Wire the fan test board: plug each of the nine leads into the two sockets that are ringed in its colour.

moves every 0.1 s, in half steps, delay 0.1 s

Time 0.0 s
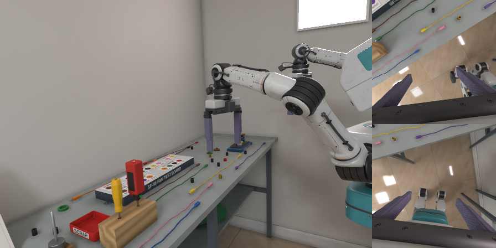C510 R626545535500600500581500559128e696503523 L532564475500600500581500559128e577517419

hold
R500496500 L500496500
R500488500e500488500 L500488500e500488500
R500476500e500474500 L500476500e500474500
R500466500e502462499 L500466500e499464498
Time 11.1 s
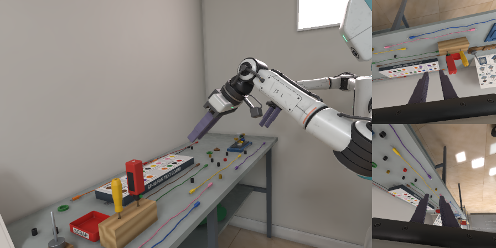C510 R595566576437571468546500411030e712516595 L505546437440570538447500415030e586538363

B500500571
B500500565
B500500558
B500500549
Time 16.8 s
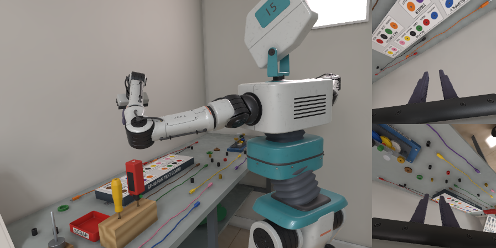C510 R575566622429571502497500400030e687516582 L429546545466571562413500451030e464538441

L472486468487482489500
L446520437475464478500
L443536417467454473500
L454540411465450472500e493478532
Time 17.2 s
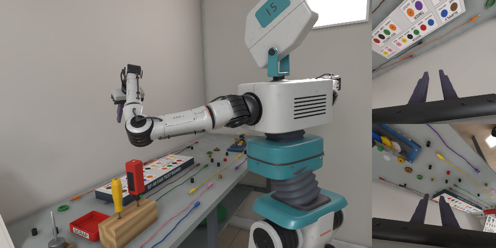C510 R575566622429571502497500400030e687516582 L421545536464582545423502436030e461537451

L465538411465448477500e494464517
L472534414467444480500e497468514
L470536427473440486500e497476518
L467544445477438493500e497486523
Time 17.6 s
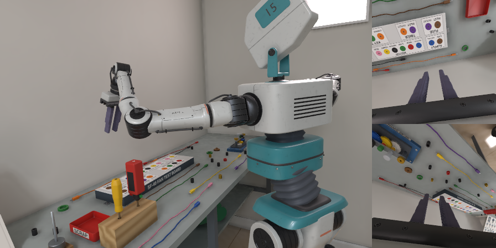C510 R575566622429571502497500400030e687516582 L415552519469594513450496413030e461532454

L460556464483438503500e498500527
L452564478489438516500
L441574491494442529500
L434582500497448537500
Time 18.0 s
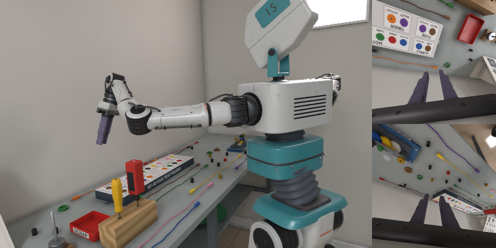C510 R575566622429571502497500400030e687516582 L406564509468594486496484401030e460532459

L433590505501456541500
L434594507505464544500
L439594504506472541500
L447594501506482534500
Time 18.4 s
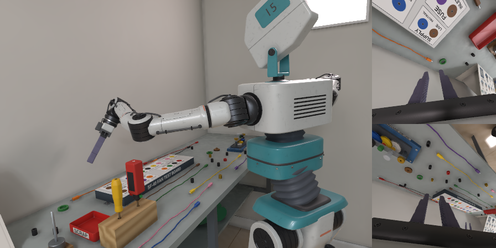C510 R575566622429571502497500400030e687516582 L389586510447579470538490408030e462542465

L459586497505490525500
L468572493504496514500
L479554492502498508500
L488538496
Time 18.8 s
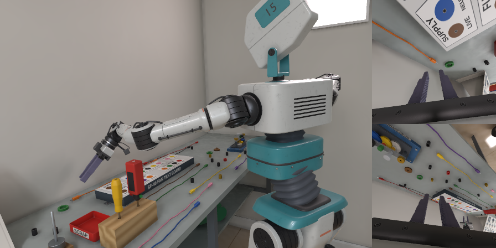C510 R575566622429571502497500400030e687516582 L381603508438571467547499411030e463549468

L496518498
L499504498
hold
hold
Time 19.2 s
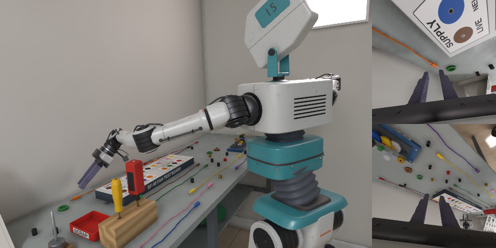C510 R575566622429571502497500400030e687516582 L380607508437571467547500412030e463550468

L480512491
L465524484
L468538486
L483546494
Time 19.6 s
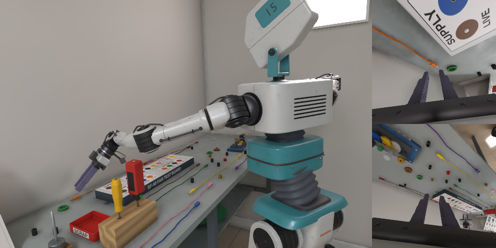C510 R575566622429571502497500400030e687516582 L376609505438571467547500412030e464551469

L493540497
L499530498
L500516500
hold
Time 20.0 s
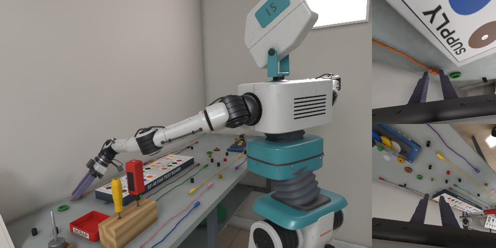C510 R575566622429571502497500400030e687516582 L373618504437571467547500412030e465554473

hold
L501506502500500500470
hold
hold
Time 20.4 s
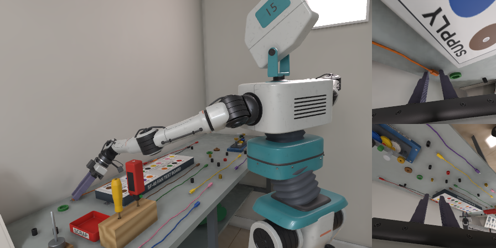C510 R575566622429571502497500400030e687516582 L373618504437570467547500412030e465554473

L501506502501500497500
hold
hold
hold
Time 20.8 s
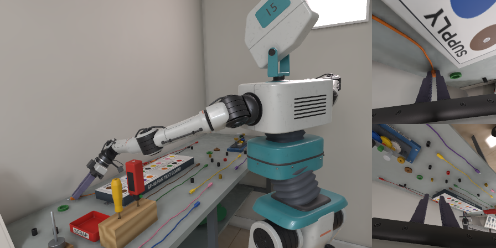C510 R575566622429571502497500400030e687516582 L374618505437570467547500412011e465554473

hold
L498482497
L496454493502500499500
L491418485507498500500
L486398476513496499500
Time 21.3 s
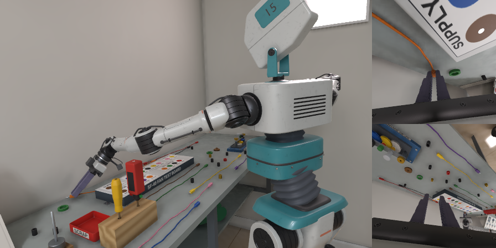C510 R575566622429571502497500400030e687516582 L373613504437571467546500411011e464552471

L480404458527490498500
L481422444539482500500
L509444441550476498500
L547464453556472497500
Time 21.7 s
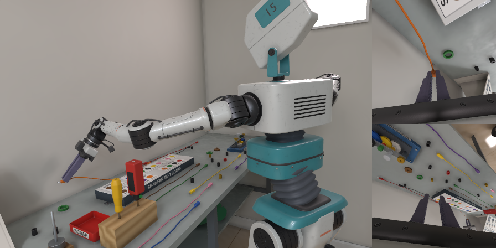C510 R575566622429571502497500400030e687516582 L369593495440576477553517417011e462543456

L580476485560468495500
L599484518559464490500
L605490535560460487500
L602494542559458486500
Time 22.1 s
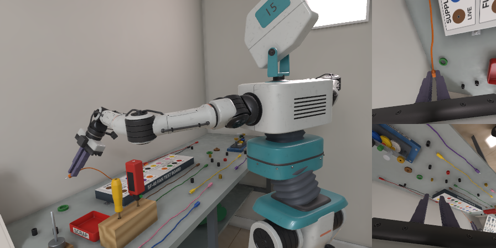C510 R575566622429571502497500400030e687516582 L387586492445584502573549453011e468529428

L599498545557458482500
L595498550557458482500
L592498552557458482500
L590496553556456481500e520482474
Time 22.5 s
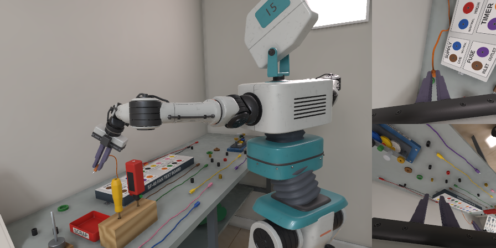C510 R575566622429571502497500400030e687516582 L406584501450584520585552495011e472521420

L589498556555456479500e516494476
L587500560555458479500
L585504561552460478500
L584508559548464478500
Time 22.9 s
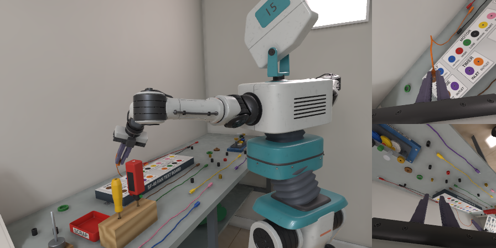C510 R575566622429571502497500400030e687516582 L426584513452579538585531543011e476518416

L585522561540470481500
L585536561531478486500
L570552551518488491500
L547562535507496496500
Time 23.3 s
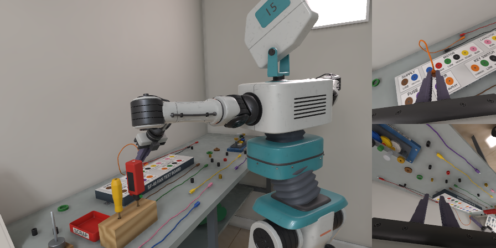C510 R575566622429571502497500400030e687516582 L445588527452572550575504567011e473523420

L526556520
L511542507
L504522502
hold
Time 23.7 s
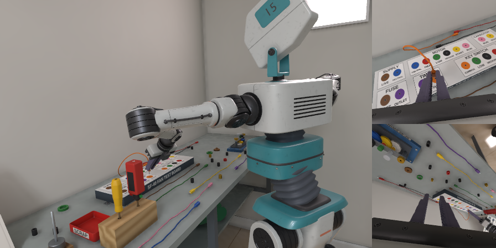C510 R575566622429571502497500400030e687516582 L452600532452571552573500568011e468530427

hold
hold
hold
L498504501
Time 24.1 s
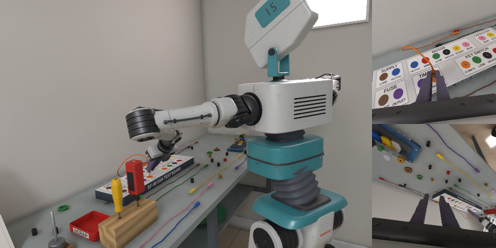C510 R575566622429571502497500400030e687516582 L452601532452571552573500568011e468530427

L498510501
L500512500
L500512500
L500514500
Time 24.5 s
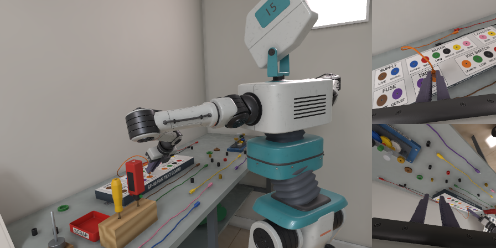C510 R575566622429571502497500400030e687516582 L452603532452571552573500568011e468531428

L500516500
hold
hold
hold
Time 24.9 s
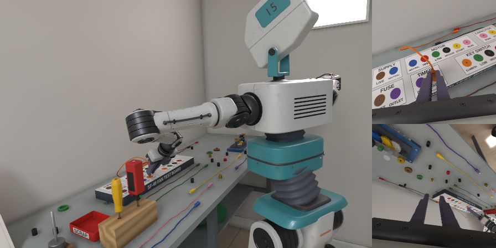C510 R575566622429571502497500400030e687516582 L452604533452570552574500568011e468532428

hold
L499516498
L501528497498500497500
L501534497494498494500
L501538497
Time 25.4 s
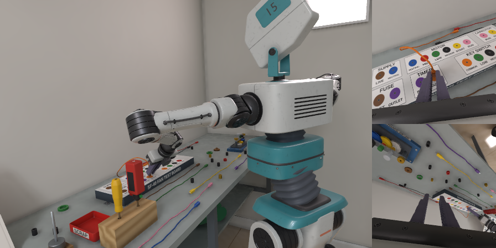C510 R575566622429571502497500400030e687516582 L452605533451570553574500568011e468532429

L502532496494500494500
L502528496
L501514497497500495500
L502500499499500498500
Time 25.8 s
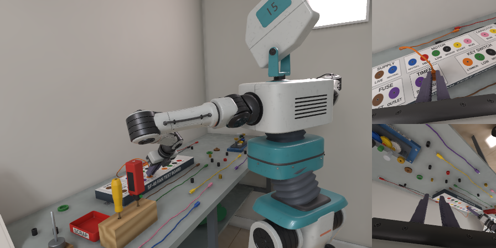C510 R575566622429571502497500400030e687516582 L452606533451570552573500568011e467533429

L502496499
hold
hold
hold
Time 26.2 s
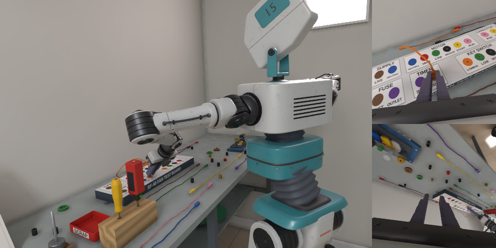C510 R575566622429571502497500400030e687516582 L452606533452571552573500568011e467533429

L502496499500500500513
hold
hold
hold
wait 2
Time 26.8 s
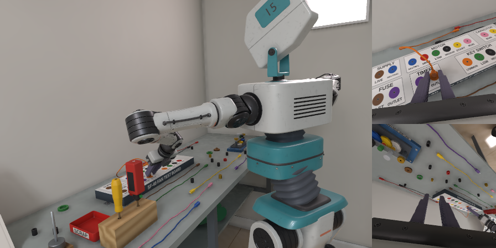C510 R575566622429571502497500400030e687516582 L452606532452571552573500568024e468532429

hold
hold
L502476496
L508450493
L509422492501498497500
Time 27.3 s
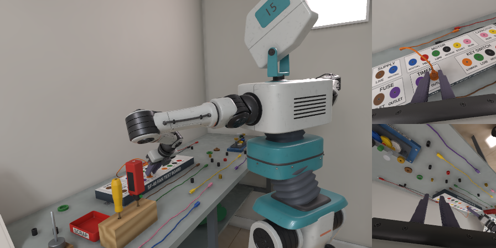C510 R575566622429571502497500400030e687516582 L452602532452571552573500568024e468530427

L509400495502492492500
L507390500504482479500
L506390510506470464509
L499394522510460454500
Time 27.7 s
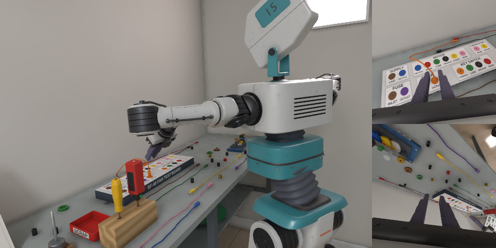C510 R575566622429571502497500400030e687516582 L454579531455575549565490575024e469527426

L495400531511456449500
L491406543511454449500e464522596
L485412553512452451500
L476424565513450452500
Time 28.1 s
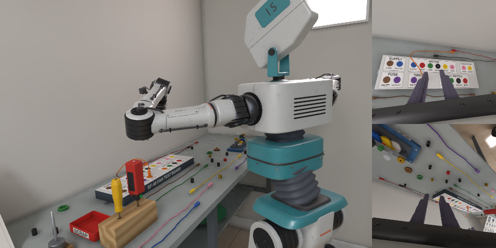C510 R575566622429571502497500400030e687516582 L453560537468584544533467588033e464531439

L469440577512450453500
L464462587513450455500
L459488592514448457500
L457520588515446459500e508504568
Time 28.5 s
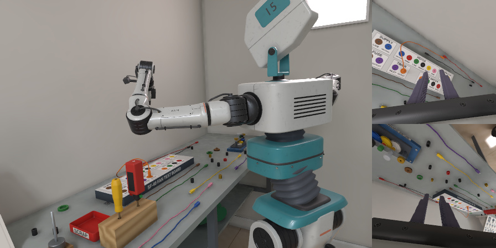C510 R575566622429571502497500400030e687516582 L446546557487589543478455586033e461531471

L459548580517446457500e508516544
L463568567518444459500e506532522
L467584555519444461500e503542505
L472592543519444461500
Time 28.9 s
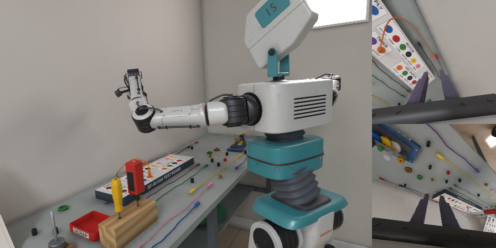C510 R575566622429571502497500400030e687516582 L439556573498587550432462562033e463537478

L474596534519444461500
L475600529521446462500
L479600527522446463500
L481602530522450466500
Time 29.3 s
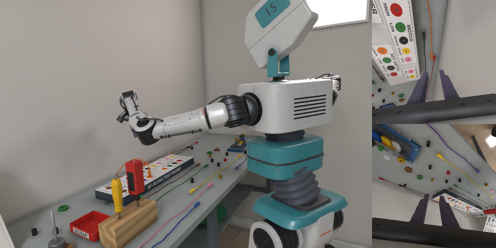C510 R575566622429571502497500400030e687516582 L434575580501580560406479529033e463546475

L485604533520458472500
L488596531512474481500
L491580528507488491500
L496558524
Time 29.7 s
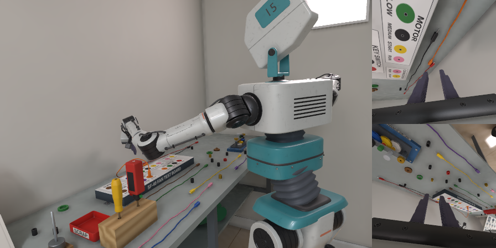C510 R575566622429571502497500400030e687516582 L431597587497571570400499497033e467558474

L499542514
L500520507
hold
hold
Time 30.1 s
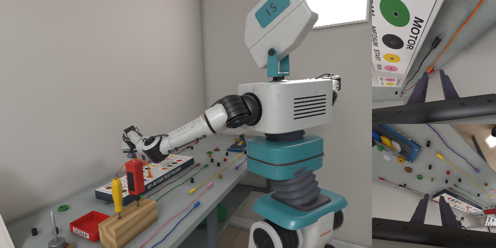C510 R575566622429571502497500400030e687516582 L430607591497570571400500495033e470562478

hold
hold
L501514518500508500500
L504528535500518500500
L506534538500522500500
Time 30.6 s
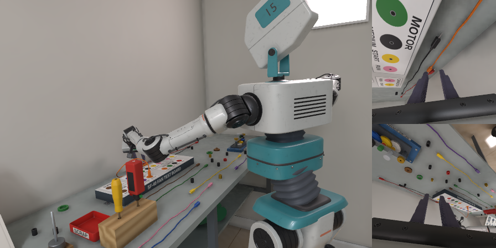C510 R575566622429571502497500400030e687516582 L430608592498571571400500498033e470562480

L506534529500522500500
L507532519500514500500
L505528509498506501500
L503520501
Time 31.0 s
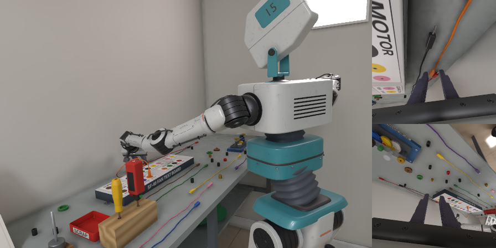C510 R575566622429571502497500400030e687516582 L432615599510570570401501513033e475559496

L503510498501500502467
L502506496
L502504496
L502504496
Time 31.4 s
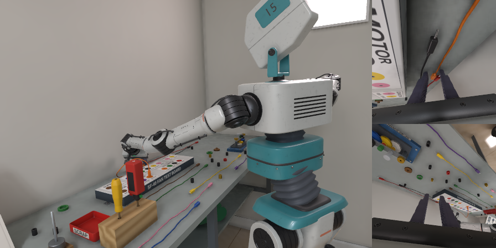C510 R575566622429571502497500400030e687516582 L433618599509570571401500514033e476561495

hold
hold
hold
hold
